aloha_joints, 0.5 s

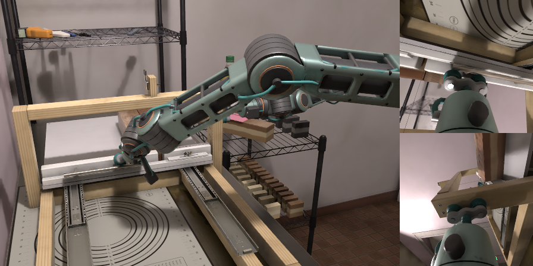R joints 66 12 94 93 -11 26 151, 604 178 202, 61 79 -1, 4 -5 -100, 0. L joints 107 35 10 57 -29 -25 -54, 754 415 107, 62 -44 -65, 59 81 3, 40. Torso joints 724. Camera 119 1100 537, 48 -80 -36, -86 -52 0
[1.867, 0.613, 0.171, 0.990, -0.515, -0.434, -0.935, 1.00, 1.155, 0.214, 1.646, 1.630, -0.189, 0.455, 2.634, 0.00, 0.724]

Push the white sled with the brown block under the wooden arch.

[1.872, 0.619, 0.162, 1.011, -0.518, -0.421, -0.947, 1.00, 1.147, 0.213, 1.651, 1.641, -0.192, 0.467, 2.647, 0.00, 0.723]
